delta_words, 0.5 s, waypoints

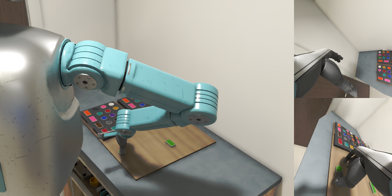R -72 803 975, 0 100 0, -8 0 100, 17, tips 17 24 107, 18 70 108, 7 43 74. L -315 231 1178, 0 100 0, -10 0 -99, 96, tips 15 12 123, 21 -106 124, 4 -106 125. Base. Camera 830, 1 51 86, 100 -3 0

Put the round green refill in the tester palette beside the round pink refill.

R down 18 away 1 tipaway 0 close 1t500500500i500500500m500500500 L right 0 B500500500
